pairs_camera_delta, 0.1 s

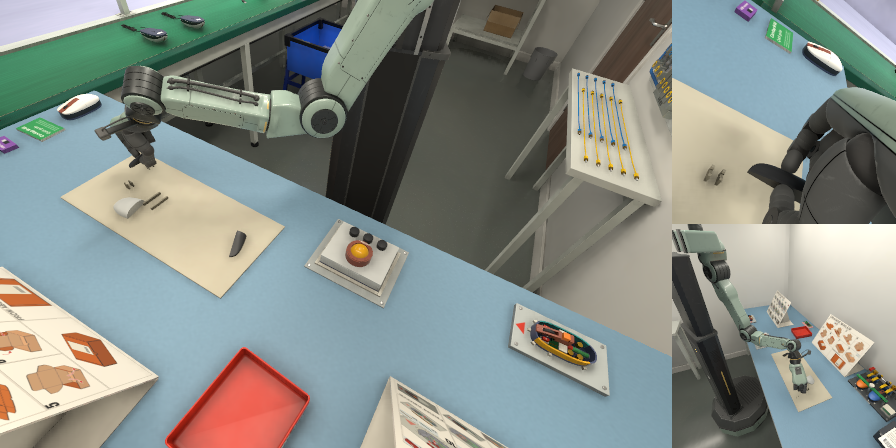R -494 -163 802, -11 64 76, -76 -55 34, 6, tips 22 38 128, 24 72 131, 8 54 78, -14 51 69. Base. Camera 621, 11 -64 -76

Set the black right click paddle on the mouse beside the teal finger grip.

position x=+14 y=+8 z=-7 rotation rx=+1.2 ry=-9.4 rz=-10.1 grip=-6 thumb thumb_x=+1 thumb_y=+3 thumb_z=-1 index index_x=+1 index_y=-3 index_z=-2 middle middle_x=+0 middle_y=+0 middle_z=+0 ring ring_x=+0 ring_y=+0 ring_z=+0 | base forward=+0 left=+0 turn_left=+0.0
